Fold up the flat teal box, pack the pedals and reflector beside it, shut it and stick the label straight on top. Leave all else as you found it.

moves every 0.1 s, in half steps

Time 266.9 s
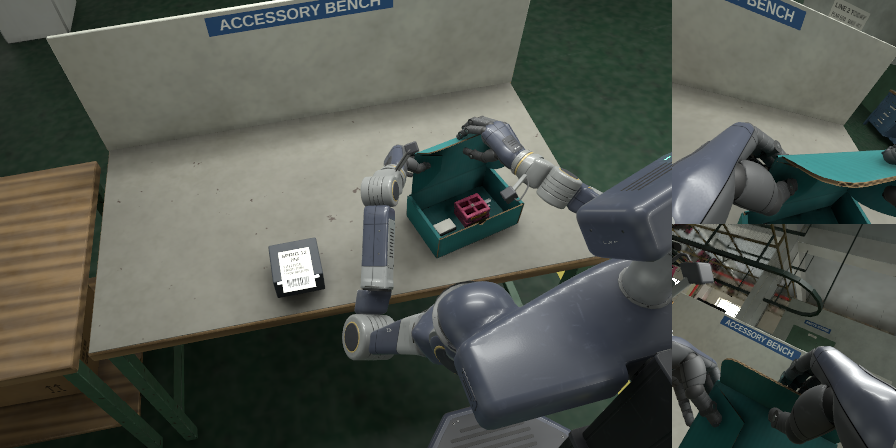C552 R559725481444562555470423556023t515529624i521566625m504568625r488569621l473567609e665750425 L537745485575557534542499409001t516463623i523448625m505446624r488446621l472449609e500759378

R502458504466488496500t500495500i500504500m500502500r499502500l500505500
R503460508464488497500
R506462511465488500500t500496500i500503500m501502500r500503501l500504500 Lt501467483i497520489m500511494
R508464515465490500500t500497500
R508468515469492501500
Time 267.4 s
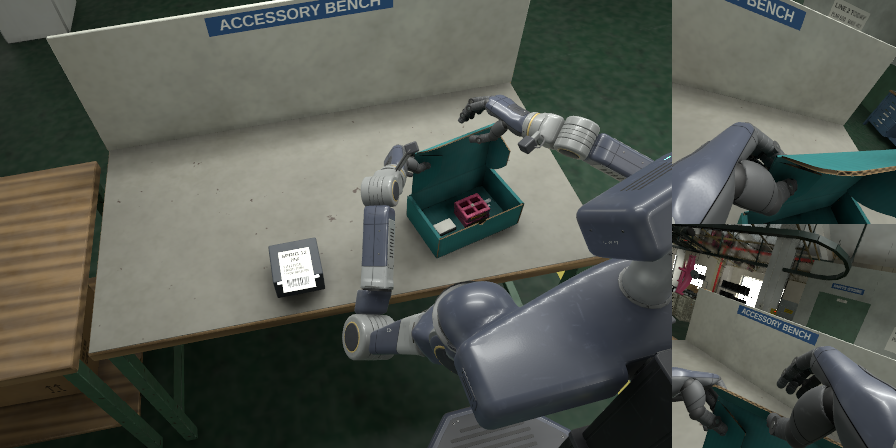C552 R560715483441576526462445574033t515523624i521571625m504571625r487571622l473574609e669728437 L537745485575557534542499409001t516463623i520448625m504447624r488446621l472449609e500759378

R503480506482494502500r500501500
R500492500
hold
R500500497500500500500
R499500501499500499500t500497500i500503500m500503500r500502500l500503500
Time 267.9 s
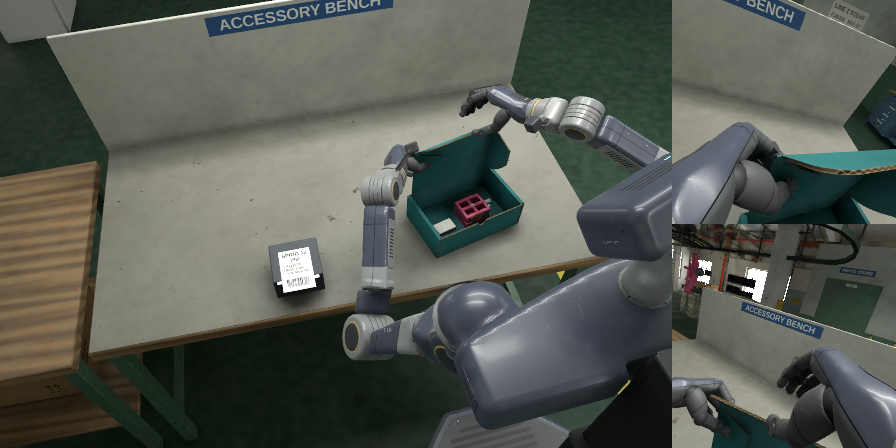C552 R561712483440578518460451578034t515522624i521571625m504572625r487572622l473574609e669724438 L537745485575557534542499409001t516463623i520447624m503447624r488446621l472449609e500759378

R492492517493500496500
R484482532488502495500t500495500i500505500m500505500r500504500l500504500e474458522
R482480538487502494500e471456523
R482486538487502494500t500495500i500504500m500504500r500505500l500504500e468462520
R483502533488502495500e471478514
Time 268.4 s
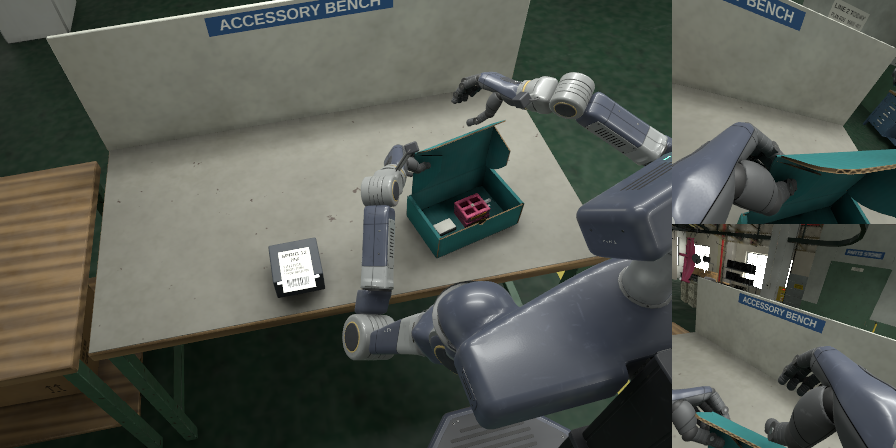C552 R557709491444582511459461582045t515517624i521577625m504577625r487577622l473579610e663715443 L537745485575557534542499409001t516463623i520447624m503447624r488446621l472449609e500759378

R484520532491500498500t500495500i500504500m500504500r500505500l500505500e476494508 Lt500467484
R486536530493500496500
R490544523493500496500t500496500i500505500m500504500r500504500l500504500
R499538501494500497500t500497500m500504500r500503500l500503500
R508530483494500497500t500497500i500504500r500503500l500503500
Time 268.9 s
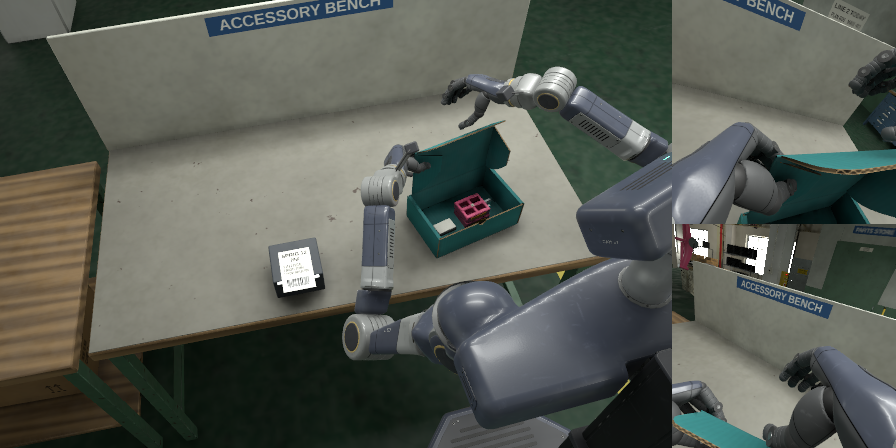C552 R554718497447584504457469585057t515511624i521583625m504582625r487583622l472586610e659716444 L537745485575557534542499409001t515463623i520447624m503447624r488446621l472449609e500759378

R513530474488502495500i500502500
R512536478481502491500t500500501i501500500m500500501r501500500l500499500
R506544484475500488500i500499500l500499500
R502544491471498487500t500501500i500496500m500497500r500497500l500496500
R500538494475500488500t500506500i500497500m500498500e483490506
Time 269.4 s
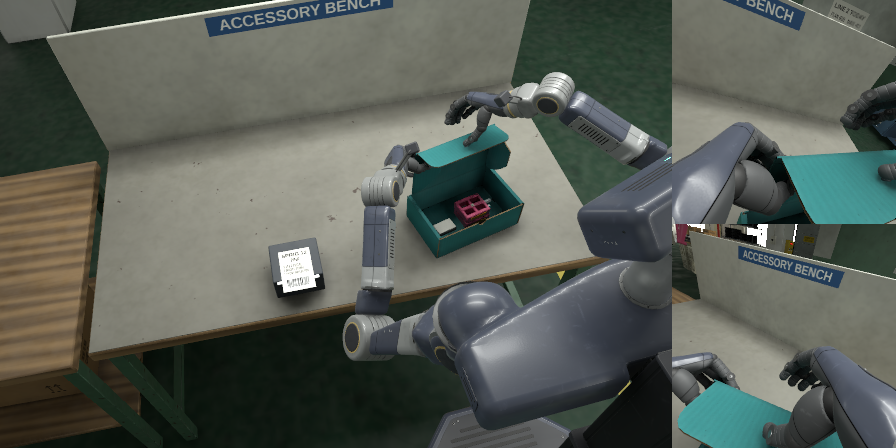C552 R557727492453588491456486589056t515513625i521584625m504584626r488584622l472586610e658718444 L537745485575557534542499409001t515464623i520448624m503447624r488446621l472449609e500759377

R501532496480500490500t500514498i500493500m500496499r500495500l500495500e483490506
R500528497483500492500t501525495i500487499m500493499e485494505
R500522500487500494500t501525494i499486498m500492498r500495500l500496500
R499518501490500493500t501525493i499486497m500490498 Lm501512493r500504498
R499516501490500493500t497490503i500502501m500497501r500495500l500497500
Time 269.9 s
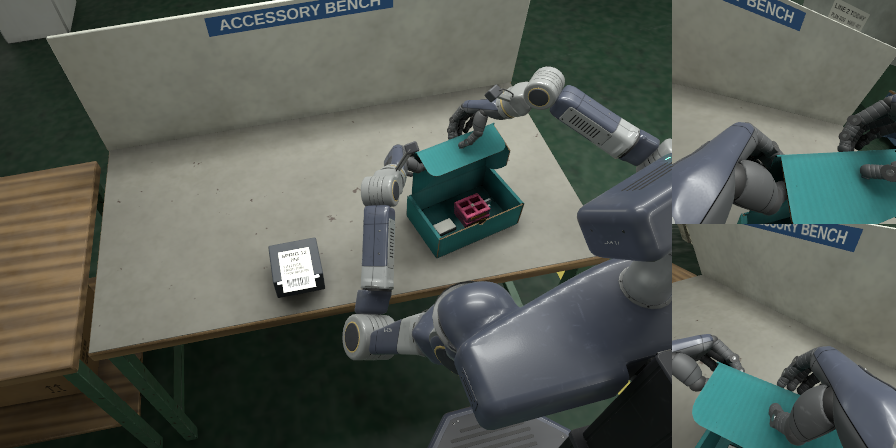C552 R557734490460588474456507589021t519535621i521570624m504574624r488577622l473579610e655715445 L537745485575557534542499409001t515463623i520447624m503447624r488446621l472449609e500758378

R499518501488500495500t496484504l500496500
R499520501490500496500t495479504i501505501
R500514500494500497500t495485501i500502500
Rt495491500 L500514500
Rt496496500i500499500
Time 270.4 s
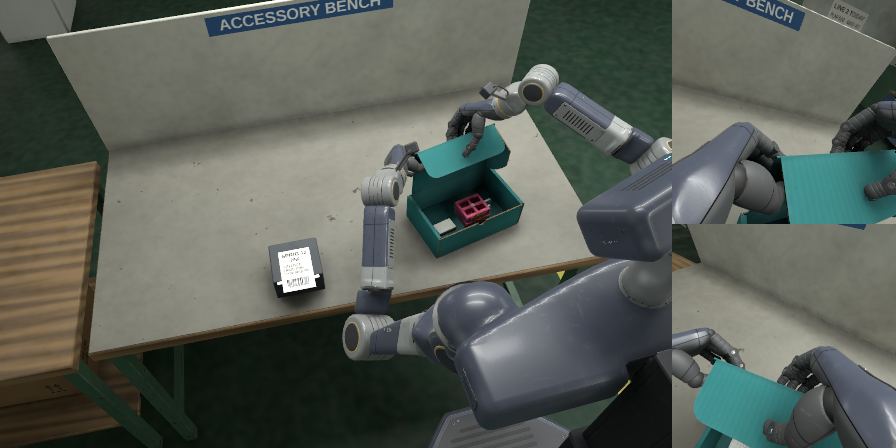C552 R557736490463587467456515588044t516514625i521573625m504573625r488574622l473575610e652715446 L537745485575557534542499409001t515464623i520448624m501447624r487446621l472449609e500759378

R500500500t496500500 Lt500467483m504513492r501504499
Rt497502500
R501502499504502501500t497504500 L501514496499500501500
R509508487513502504500t498506500 L506512487507500507500
R517512472522502509500t499507500m500499500r500499500 L512510475516498509500
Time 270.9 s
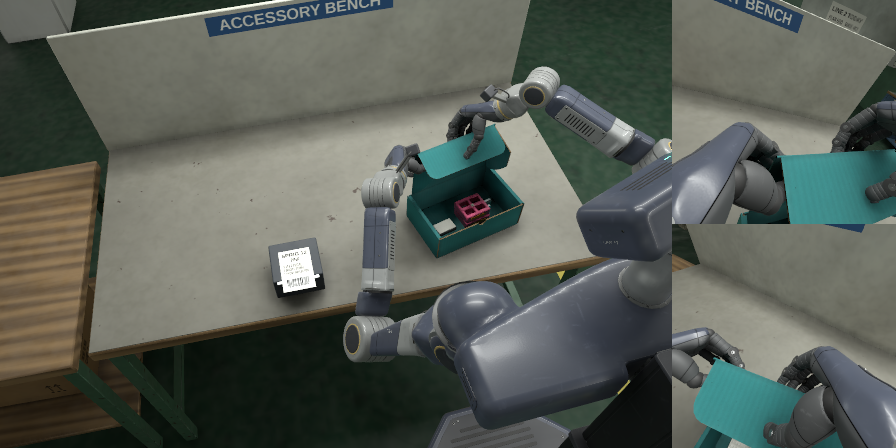C552 R558737489462588470456511589044t514514625i521573625m504573625r488574622l473575610e654717445 L537745484574557535541503409001t515463623i520448624m503447624r488446622l472449609e500760376

R521514465525500512500t500505499i500499500r500495500l500496500 L514512470519498509500m502512493
R520516464525500512500t500509498i500496499m500498499r500494500l500494500 L514514470520500510500
R517518467526500510500r500498499e548540471 L513518471519500512500
R516522468526500510500t499510499m500497500r500498499l500496500e545540468 L511520473520500510500
R516526468525500512500t499509499i500498500m500498500l500499500 L513522474519500509500
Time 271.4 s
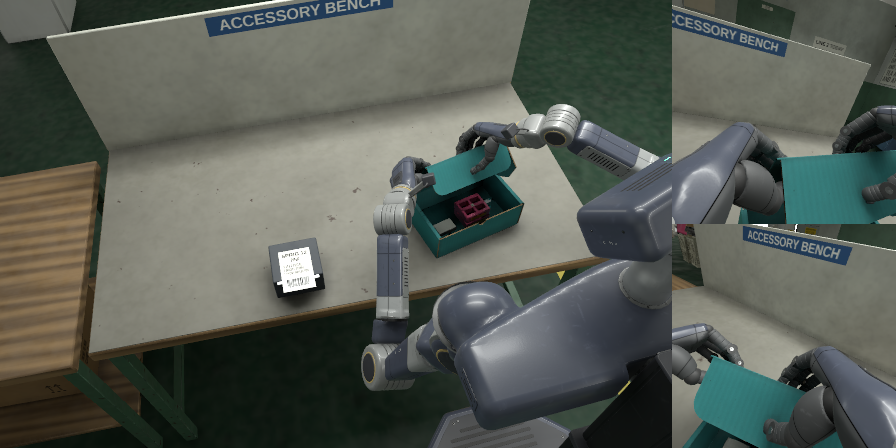C552 R562741480453588491456486589040t516517624i521570625m504572625r488572621l473570610e668727438 L541747477569555547540526412001t514463623i520448624m503446624r488445622l472449609e509769364

R514530470523500510500r500499500 L512526475519500509500
R514532472523500510500 L510528477519500509500
R513534474523500510500 L510530477519500509500
R510536477523502510500t498508499 L510532480519498509500
R510536480522502512500 L509534481519498509500i500518491r500507497l500502499
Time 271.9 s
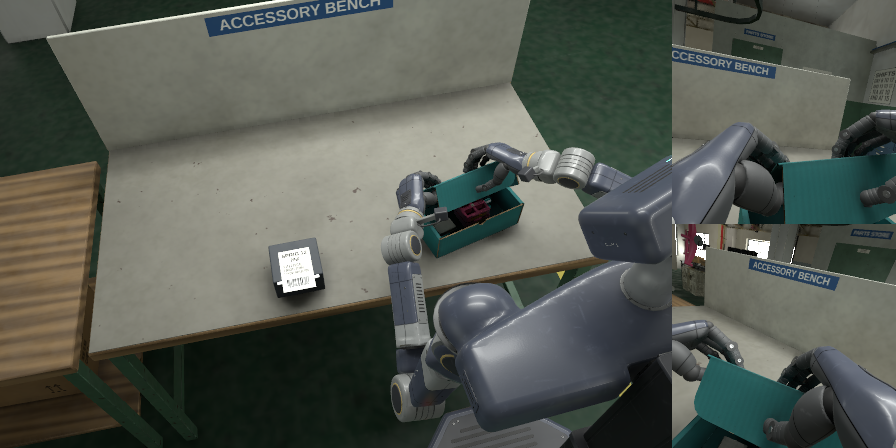C552 R566748473445583510459463583039t516517624i521570625m504572625r488572622l473570610e675743425 L543751471564550559537547420002t513465623i520449624m503446624r488444622l472448609e523775351

R509538481522500512500 L508534483519500509500
R506534484522500509500e508554432 L506532487516500506500
R502520491513500506500e505530459 L501522493509498502500
R499510499e502510486 L499514499t503464482i500515492r501506498
hold
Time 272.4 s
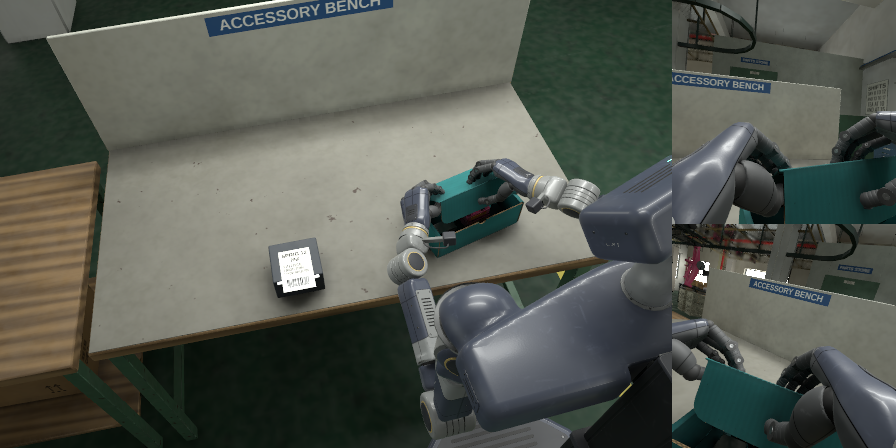C552 R567754470439576521462449577039t515517624i521569625m504572625r488572622l473570610e677754411 L545754468560546566533560427002t512466624i520451623m503446624r487444622l471447609e536776345

hold
hold
R500512497507500504500 L500518497501500499500
R502522491516500506500t500508499 L502524491509500502500
R504526487519500509500 L502526489511502502500
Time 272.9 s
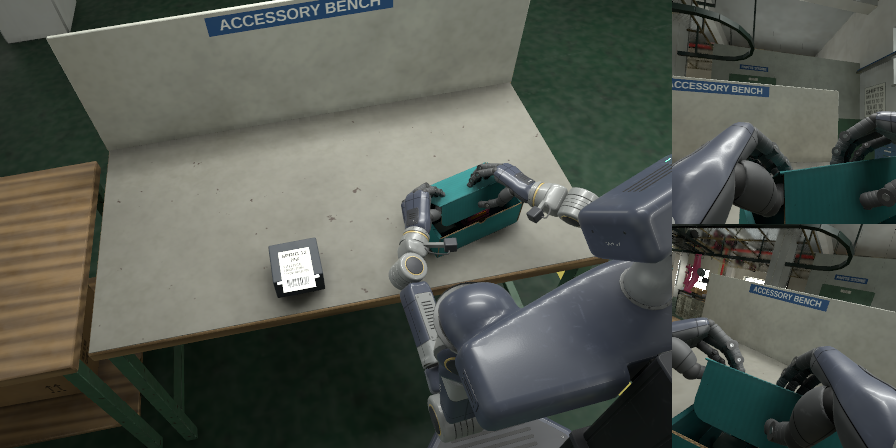C552 R568756469437573527463442573039t515517624i521569625m504572625r488572622l473570610e677758406 L546756467558544568531565431002t512466624i520451623m503446624r487444622l471447609e540776344

R502526489520500510500 L502526491511502502500t505464482i500514493r501507497
R502526491520500510500t500509499i500499500m500498500 L502528491511500502500e542496492
R502524491519500509500t500507499r500499500 L501526493510500501500t503472489i500510495m502510495r501505498l500503499e539494495
R502516491t500502500m500499500 L498520496504500498500t501490497i500503498m501504498r500502499l500501500e523496499
R501510493503500500500t500499500i500501500m500501500r500501500l500501500 L494514497t500501500i500499500m500499500r500499500l500499500
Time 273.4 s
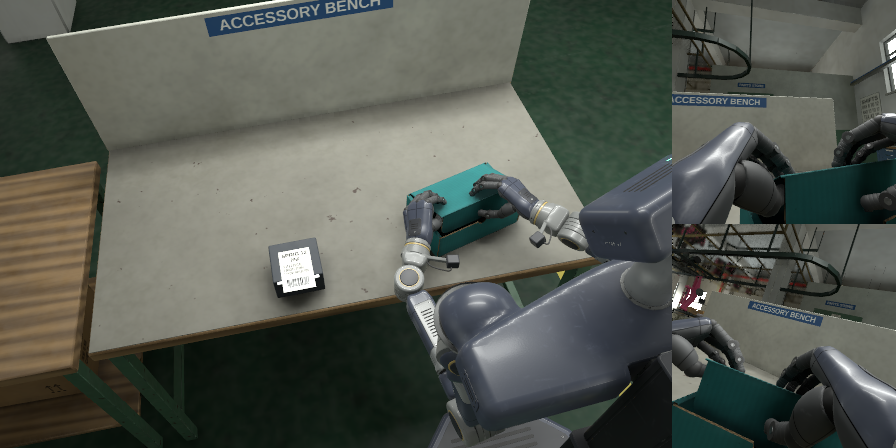C552 R569762466432564536468430564039t515516624i521569625m504572625r488573622l473571610e676765390 L546760465556540572528573438004t512468624i520452623m504446624r487443622l470446610e549775342

R502506491t500498500i500502500m500502500r500502500l500502500 L480510492t500501499i500497500m499497500r500498500l499498500
R505502491t499501500i500501500m500501500r500501500l500501500 L464506483498500496500t500502499i500496500m499496500r500497500l500497499
R505502491500498497500t499500500i500502500m500501500r500501500l500502500 L451500474t500503499i499495500m499496500r500497500l500495500
R507502490t498497500i500504500m500504500r500504500l500504500 L445494471t502502500i500490502m500493501r500495499l500491500
R507504490t498495499i500509500m500508499r500508499l500509500 L444482476t503501501i500490502r500496499l501492500
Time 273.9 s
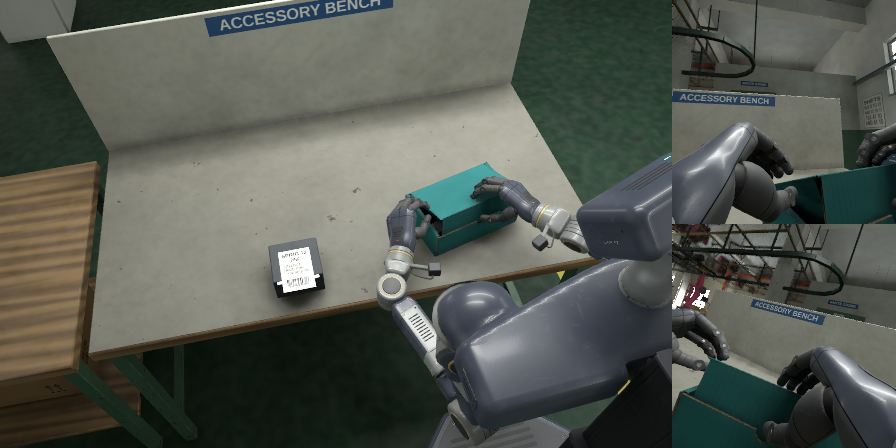C552 R570763464433565535466431563047t515513625i521574625m504577626r488578622l473575610e678765389 L535761460557539572529572437016t513472624i520443624m503439625r487436622l471439609e551775343

R507506490501500496500t499498500i500508500m500506499r500506499l500509500 L448472483t503499501i501492502l501493500
R506512487503500481500t500498500i500508500m500507499r500506499l500509499 L468478490i501496501l502496500
R508522485507500469500i500505500m500504500r500503500l500506499 Lm501500500l501498500
R509530487510498463500t500498500i500504500m500502500r500502500l500504500 Lt500499500m501500500
R508532488510498463500t500497500i499504500m500502500r500502501 L501500499i500499500
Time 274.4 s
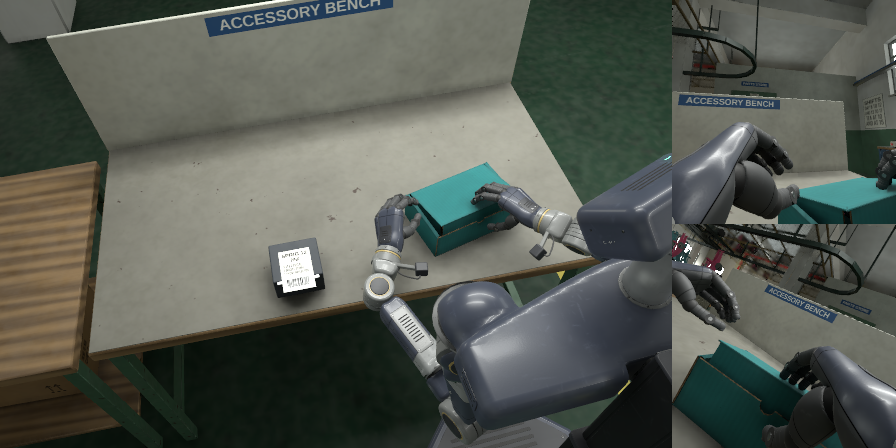C552 R573769462449577539450437559061t515510624i522585625m504586625r488585621l473587609e680763391 L529757458557539572529572437019t515471625i521437625m504436625r487435621l472433609e547776344

R505532491507500471500m500501500
R504532493505500483500m500501501r500501500l500502500
R503528494502500491500m500499501
R500520497i500500501
R501508499i500499501
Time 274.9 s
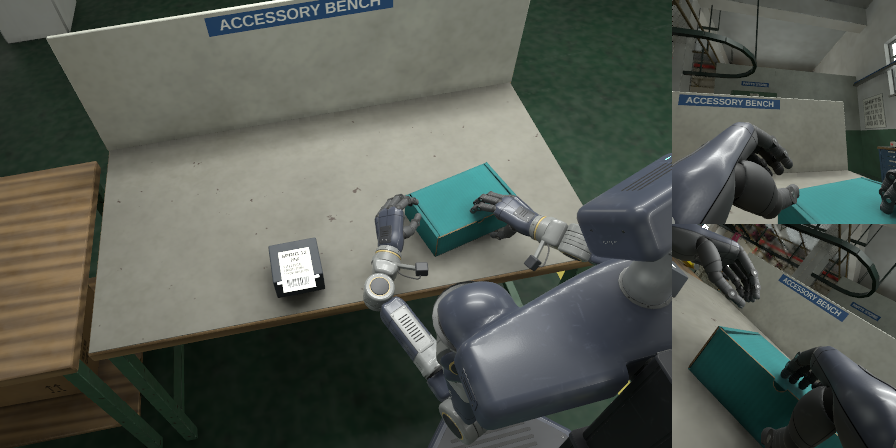C552 R574775461459581542443441557065t515508624i521587625m504588626r488587621l473589609e679763390 L529757458557539572529572437019t515471625i521436625m504436625r487435621l472433609e547776344

R503496497i500499500m500497500
R507476495i500498500
R511454494m499497500
R514440491e523472532
R515440489m500501500e523472532
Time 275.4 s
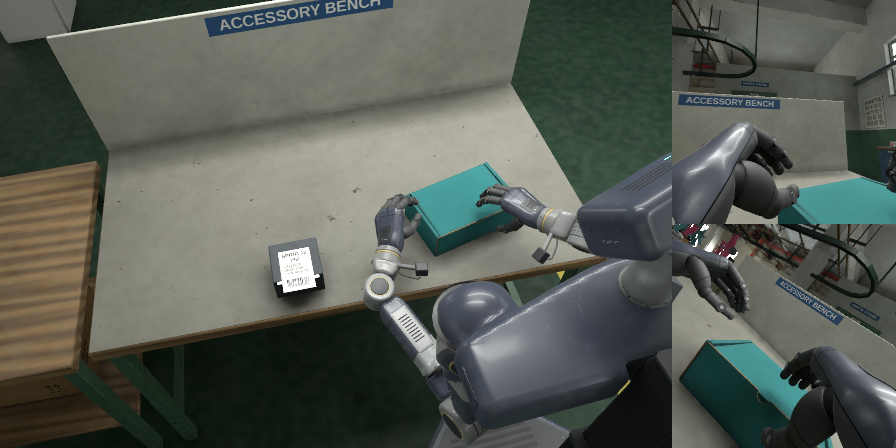C552 R576767460459581542443441557063t515508624i521586626m504585626r488587621l473589609e683760394 L529757458557539572529572437019t515471625i521436625m504436625r487435621l472433609e547776344

R510460492e512482519
Re503494508
hold
hold
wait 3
L497500497
